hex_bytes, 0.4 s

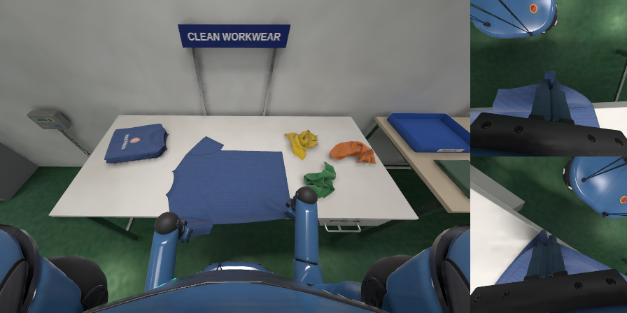R 272 814 270, 0 100 1, -71 0 -71, 4. L -222 786 169, 0 100 4, -97 -1 24, 5. Base. Head 0 52. Camera 1676, 0 79 62, 100 0 0

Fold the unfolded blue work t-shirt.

79979F762800800800EE963686B62E7ED7B1800EF3800800800800800
